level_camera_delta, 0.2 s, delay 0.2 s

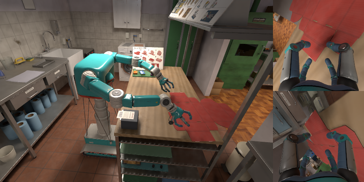R 335 608 625, 72 68 -14, -4 25 97, 60, tips 0 -37 123, 37 0 123, 0 37 123, -36 0 123. L 319 609 1043, 66 72 -23, -31 -2 -95, 60, tips 0 37 123, 36 0 123, 0 -37 123, -36 0 123. Base. Camera 688, 1 52 85, 100 -3 0

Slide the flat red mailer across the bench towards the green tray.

R508500486500502500501t500500500i500500500m500500500r500500500 L510504483502503497501t500500500i500500500m500500500r500500500
